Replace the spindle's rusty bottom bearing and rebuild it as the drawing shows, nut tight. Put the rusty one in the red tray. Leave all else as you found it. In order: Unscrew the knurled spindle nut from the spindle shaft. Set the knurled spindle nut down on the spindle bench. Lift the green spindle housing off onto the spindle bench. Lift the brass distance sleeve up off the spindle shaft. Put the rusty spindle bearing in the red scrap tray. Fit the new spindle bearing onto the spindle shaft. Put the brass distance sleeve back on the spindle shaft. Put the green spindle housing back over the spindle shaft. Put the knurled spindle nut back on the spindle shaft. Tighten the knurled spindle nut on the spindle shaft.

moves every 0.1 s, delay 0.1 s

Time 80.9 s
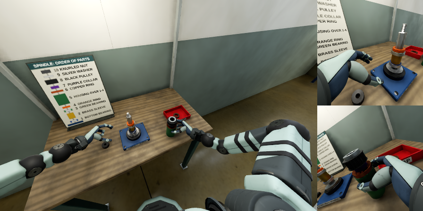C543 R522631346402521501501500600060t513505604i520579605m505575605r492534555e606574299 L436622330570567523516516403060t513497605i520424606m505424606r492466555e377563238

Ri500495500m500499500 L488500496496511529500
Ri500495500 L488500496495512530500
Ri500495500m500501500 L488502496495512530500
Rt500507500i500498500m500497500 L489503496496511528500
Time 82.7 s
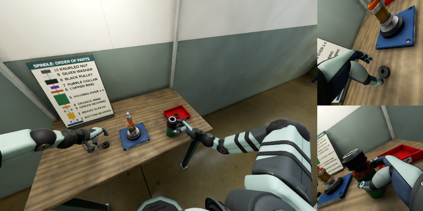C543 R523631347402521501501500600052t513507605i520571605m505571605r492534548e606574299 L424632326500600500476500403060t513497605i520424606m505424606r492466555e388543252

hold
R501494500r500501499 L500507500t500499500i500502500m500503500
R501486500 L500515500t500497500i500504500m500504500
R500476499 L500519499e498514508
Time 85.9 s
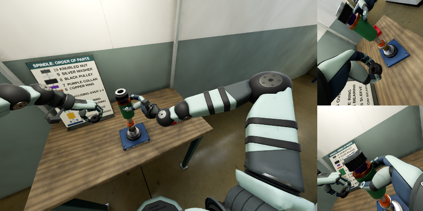C544 R465581342402521502502500600052t511508604i519572605m504572605r492536547e573538310 L427593334500600500420500440033t513486604i520441605m505441605r492466548e396530250

R500527498 L500496498
R500521498
R501515498 Lr500499499
R502506498
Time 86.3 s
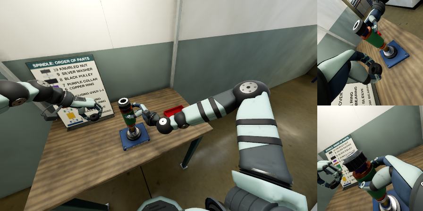C544 R465593342402521502502500600052t511508604i519572605m504572605r492536547e571548315 L427592334500600500419500442033t513486604i520441605m505441605r492465548e398529251

R502500498
hold
hold
hold
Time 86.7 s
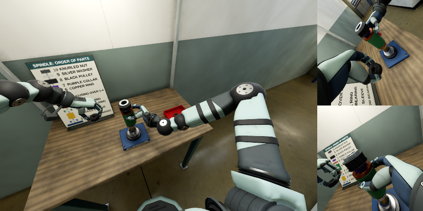C544 R465595342402521502502500600052t511508604i519572605m504572605r492536547e570550316 L427592334500600500419500442033t513486604i520441605m505441605r492464547e397529251

hold
R501497498
R501497497 L502499498
hold
hold
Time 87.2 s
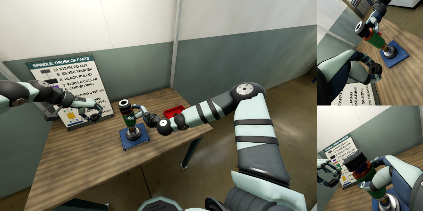C544 R465595341402521502502500600052t511508604i519571605m504572605r492536547e570550316 L427592334500600500419500442033t513486604i520441605m505441605r492464547e397529251

hold
R501498499500500501500
R501498499499500503500
R502499498499500503500
R502501498500500502500
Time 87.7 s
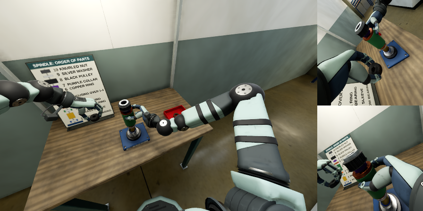C544 R465595341402519501502501600052t511508604i519572605m504572605r492536547e570551316 L427592334500600500419500442033t513486604i520441605m505441605r492464547e397529251

R501503498
R501503499
R501502498
R501502498
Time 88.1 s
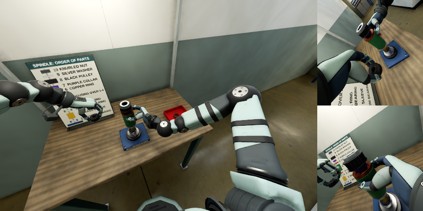C544 R465597342402518501502501600052t511508604i519572605m504572605r492536547e570553317 L427592334500600500419500442033t513486604i520441605m505441605r492464547e397529251

R501502498
R502502498
R502502499
R502502499t508539489i499480497m501481496
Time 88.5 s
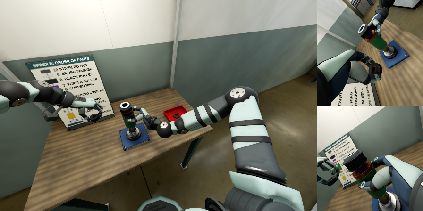C544 R465598341402518501501501600052t511508604i519571605m504572605r492536547e569555318 L427592334500600500419500442033t513486604i520441605m505441605r492464547e397529251

R501501498
hold
hold
hold
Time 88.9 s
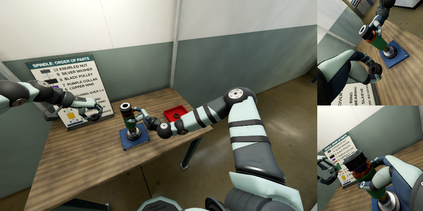C544 R465600341402518501501501600052t512508604i518572605m505572605r492536547e569556318 L427592334500600500419500442033t513486604i520441605m505441605r492464547e397529251

R502501498
R502505497
R501508497
R501509498
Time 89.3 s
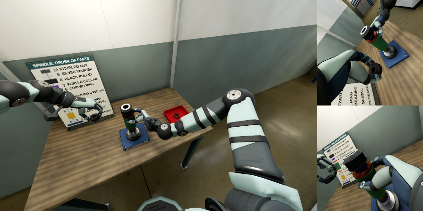C544 R465602341402518501501501600052t512508604i518572605m505572605r492536547e569557319 L427592334500600500419500442033t513486604i520441605m505441605r492464547e397529251

R501510498
R501511498
R501511498 Lt500482497i498510498r500499500
R501512499
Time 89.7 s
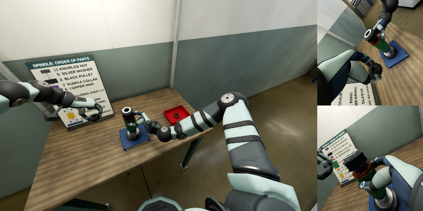C544 R465607341402518501501501600052t512508604i518572605m505572605r492536547e567562320 L427592334500600500419500442033t513486604i520441605m505441605r492464547e397529251

R501513499
R501513498
R501512498
R501511498
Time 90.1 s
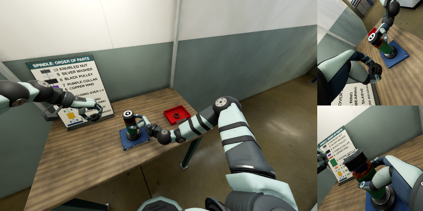C544 R465614341402518501501500600052t512508604i518572605m505572605r492536547e565568321 L427592334500600500419500442033t512487605i519441606m505441605r492463547e397529251

R501508498499501501500
R501507498t505530494i499485498m500485497
R501503498500500500500t502510500i500495500m500495500
Rt500499500i500501500m500500501
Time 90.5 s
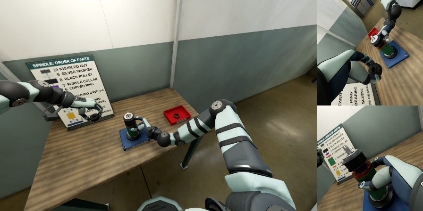C544 R464618341401517502502501600052t512507604i519572605m505572605r492536547e564572322 L427592334500600500419500442033t512487605i519441606m505441605r492463547e397530251

Rm500501500
Ri500501500
Rt501500500m500501499
Rt501498500i500503500m500502500
R501500499t501494499i500507500m500507500r500499502
Rt500491500i500510500m500509500r500499504
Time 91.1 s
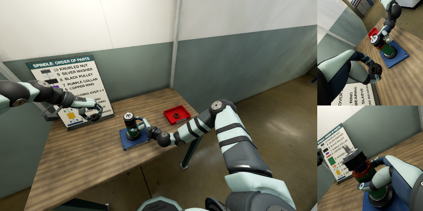C543 R464618341402517502502501600059t512504604i519575605m505575605r492536547e563572322 L427592334500600500419500442033t512487605i519441606m505441605r492463547e397530251

Rt500491500i501509500m500511500r500498505
Rt500493500i501507499m500508500r500499505
Rt500497500i501503500m500504500r500499504
Ri500501500m500500499r500500503
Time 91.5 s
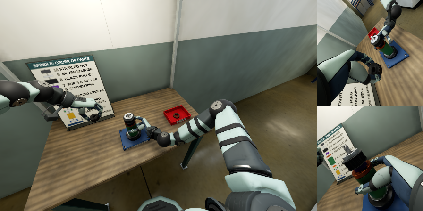C543 R464618341402518502502501600080t512494604i520586605m505587605r492534553e563572322 L427592334500600500419500442033t512487605i519441606m505441605r492463547e397530251

Ri500499501m500498500
Ri500497500m500498500
hold
hold
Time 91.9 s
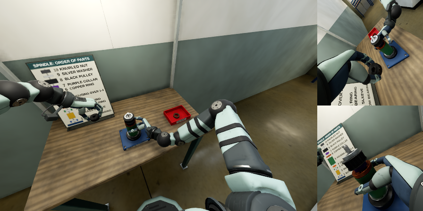C543 R465618341402518502502501600079t512493604i520584606m505585605r492534555e563572322 L427592334500600500419500442033t512487605i519441606m505441605r492463547e397530251

R506498499 L508497500500496500500
R513496499 L516496502500492500500
R521493499 L526494504500486500500
R527492498 L535492506500482500500
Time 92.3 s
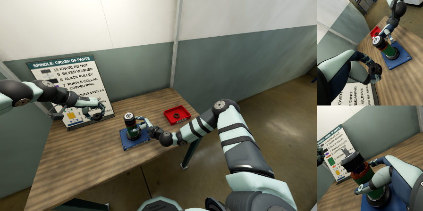C543 R468617341402518502502501600077t512493604i519581607m505585605r492534555e566571322 L432591335500600500424500435033t512487605i519441606m505441605r492463547e398529251

R530491498 L539491507500480501500
R529492498 L540492507500479501500
R522493499 L540492507501479500500e523489514
R515495499 L539492507501479500500e527489515
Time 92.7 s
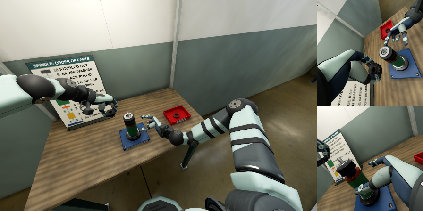C543 R480614341402518502502501600077t512493604i519581607m505585605r492534555e577568318 L448588339500600500448500415033t512487605i519441606m505441605r492463547e405524254

R507497498 L535494506500480500500
R502498499 L531497505500482500500
L520502503500489500500
L508506501500495500500
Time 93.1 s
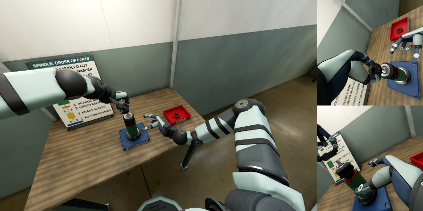C543 R483613341402517502502501600077t512493604i519581607m505585605r492534555e581566316 L463587342499600500473500404033t512487605i519441606m505441605r492463547e417519260

L501505499t502481496
hold
L499499498
hold
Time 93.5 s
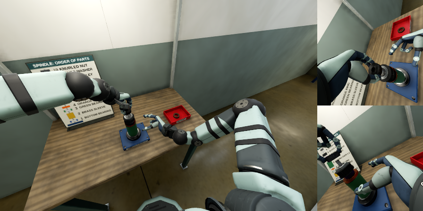C543 R483613341402518502502501600077t512493604i519581607m505585605r492534555e581566316 L464589342500600500476500403033t512487605i519441606m505441605r492463547e420519262

hold
hold
R500500499 L499499499
R499501499 L498499499
hold
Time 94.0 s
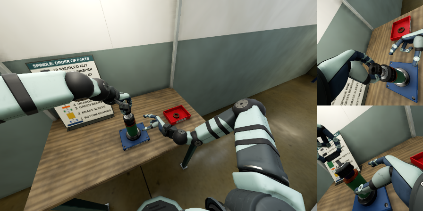C543 R483613341402518502502501600077t512493604i519581607m505585605r492534555e581566316 L464589342500600500476500403033t513487605i519441606m505441605r492463547e420519262

hold
hold
L500502499500500499500
L499506500
R500499499 L498508500500500499500
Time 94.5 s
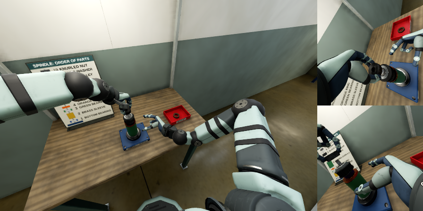C543 R482613341402518502502501600077t512493604i519581607m505585605r492534555e581567317 L464589342500600500476500403033t513487605i519441606m505441605r492463547e419519262

L499509500
L500509499
L499510499
L499505500
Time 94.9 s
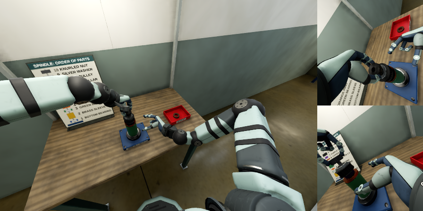C543 R483613341402518502502501600077t512493604i519581607m505585605r492534555e581566317 L464593343501600500476500403033t513487604i519442606m505441605r492463547e418521264

hold
hold
hold
L499501500500521500500t501472493i499512496m500510496
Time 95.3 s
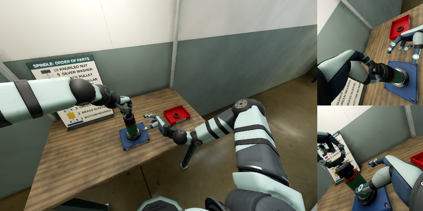C543 R483613342402518502502501600077t512493604i519581607m505585605r492534555e581566317 L464594343501600500475500403033t513488604i519442605m505442605r492463547e418521264

L500501500500541500500t502468491i499514495m500512495
L500501499500549499500
L500501499501546499500t501475494i499510497m500509497
L500501499501529500500t500492499i499504499m500503499
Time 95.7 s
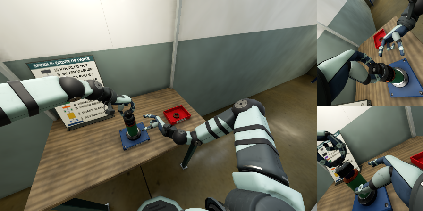C543 R483613342402518502502501600077t512493604i519581607m505585605r492534555e581566317 L464594342501600499427500432032t515487604i520442605m505442605r492463547e413526266

Lt499501500i499500500m499500500
L500501499500502500500t498501500m500499500
L499501499t498501500i500499500m500499500
Lm500498500
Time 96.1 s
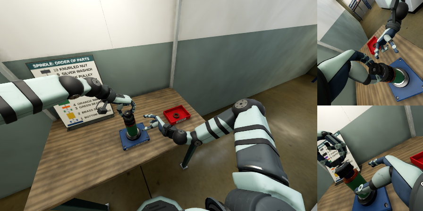C543 R483613341402518502502501600077t512493604i519581607m505585605r492534555e581566317 L464594342501600499416500445036t515490605i519441605m505441605r492463547e413528267

Lt499502500i500497500m500497500
Lt499506500i500491500m500491500r500501502
Lt499508500i500485500m500488501r500502505
Lt499509500i500486500m500487500r500502505
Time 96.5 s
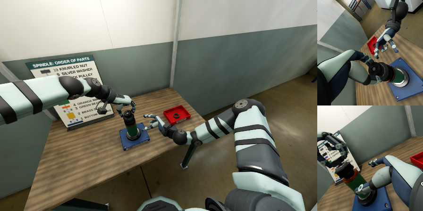C543 R483613341402518502502501600077t512493604i519581607m505585605r492534555e581566316 L464595342501600499416500445045t514493605i519435605m505435605r492464548e413528267

Lt499504500i500492500r500502505
Lt500501500r500501504
L499499498t500498500
L494500494r500500502
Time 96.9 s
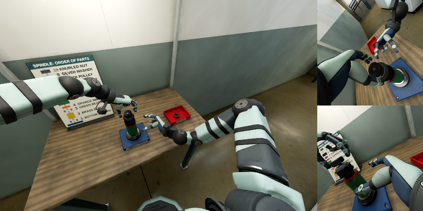C543 R483613341402518502502501600077t512493604i519581607m505585605r492534555e581566316 L464595342501600499416500446062t513499605i519424605m505425605r492466554e413528267

L489500489501500501500
L492500482e488499488
L497500476
L497500476m501502500
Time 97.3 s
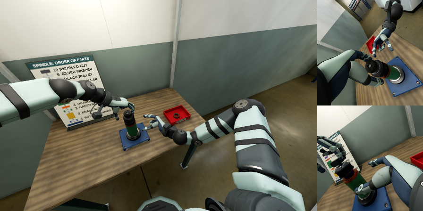C543 R483613341402518502502501600077t512493604i519581607m505585605r492534555e581566316 L461595337500600500416500445063t513498605i519424605m504420605r492466555e409527263

L492500479m502508501
R499499498501500500500 L485500487500500500500m501510501
L480500496m499512500
L479501506m498511500
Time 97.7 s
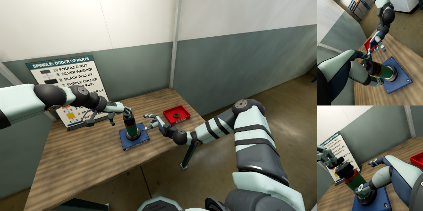C543 R482613341402517502502501600077t512493604i519581607m505585605r492534555e580567317 L458595330500600500415500447063t513497605i519424605m508419605r492466555e404526258

L482501515m497509499
L485501521
L490503521m497497501
L499503521m497495501
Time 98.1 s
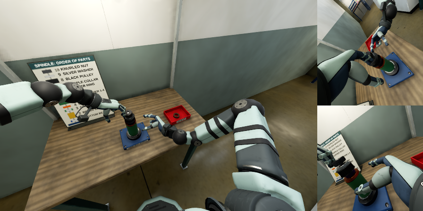C543 R483613342402518502502500600077t512493604i519581607m505585605r492534555e581567318 L451594336501600500415501447054t513497605i521431606m506432604r492466555e404528260

L508502519i499491500m499494501
L517501510i500488499m500495500
L523500501i501487499
L523499490i502487498
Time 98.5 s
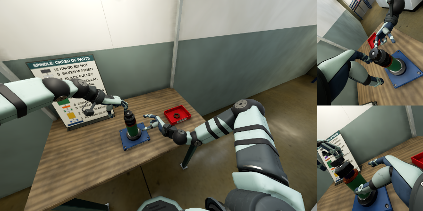C544 R483613341402518502502501600077t512493604i519581607m505585605r492534555e582567316 L454595342501600500417501445057t513497605i516429606m505425605r492466555e408529263

L520498482i505491499
L514498478i505499500
L509500478i503503501
L501500479i500506501m502507500
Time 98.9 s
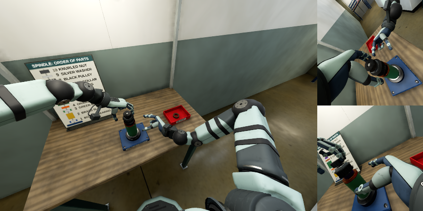C544 R483613341402517502502501600077t512493604i519581607m505585605r492534555e581567316 L460595336500600501416500445067t513497605i520417604m504417605r492466555e408527262

L492500481i499506501m502509500
L484500488m501511500e488504491
L480501496i500503500m499512500
L481501506m498511499
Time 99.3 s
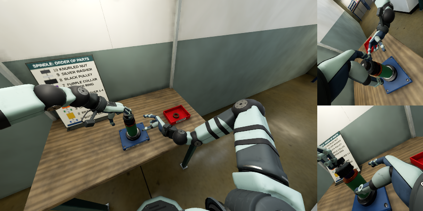C543 R482613341402517502502501600077t512493604i519581607m505585605r492534555e580567317 L457595330500600500415500447062t513497605i520423605m509421605r492466555e404526258

L483500515i500501500m497507499
L486501520m496502500
L490503521m497496501
L498503521i498494500m497495501
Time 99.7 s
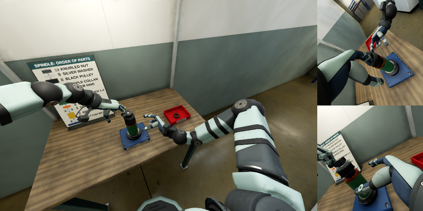C543 R483613342402518502502500600077t512493604i519581607m505585605r492534555e581567318 L451595336501600500415501447053t513497605i521431606m506432604r492466555e404528260

L508502518i498491500m500494501
L517501511i499488499
L522500501i501486499m501496500
L523499491i502486498
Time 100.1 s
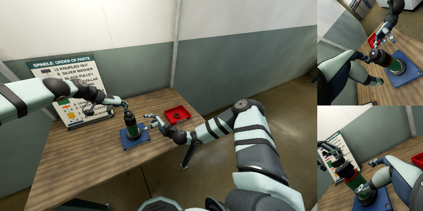C544 R483613341402518502502501600077t512493604i519581607m505585605r492534555e582567316 L454595342501600500416501445057t513497605i516430606m505426605r492466555e408529263

L521499482i503490499
L516498478i504497499
L509499478i503502500m501502500
L501500479i502505501m502507500
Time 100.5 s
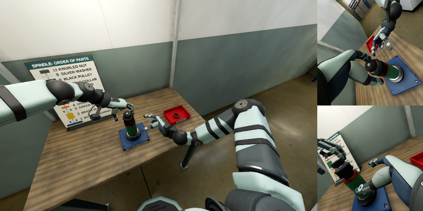C544 R483613341402517502502501600077t512493604i519581607m505585605r492534555e581567316 L460595336500600500416500445067t513497605i519417604m504418605r492466555e407527262

L493500481i501507501m502509500
L485500488i500506501m501511500
L480500497m499512500
L480501506m498511500
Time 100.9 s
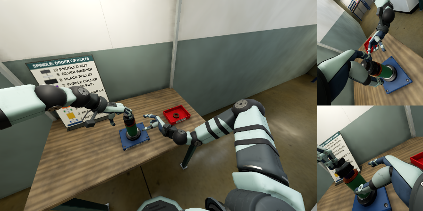C543 R482613341402517502502501600077t512493604i519581607m505585605r492534555e581567317 L458595330500600500415500447062t513497605i520423605m509421605r492466555e404526258

L482500515m497507500
L485501520
L490502521m497497500
L499502521m497496500
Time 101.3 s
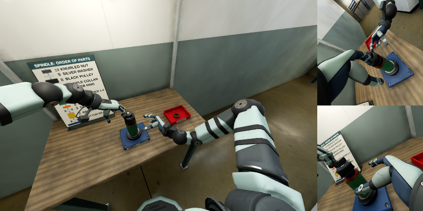C543 R483613342402518502502501600077t512493604i519581607m505585605r492534555e581567318 L451595336501600500415501447054t513497605i521431605m506432605r492466555e404528260

L508502518i498491500m499494500
L517501510i499488500
L524501502i500486500
L530500497i501486499
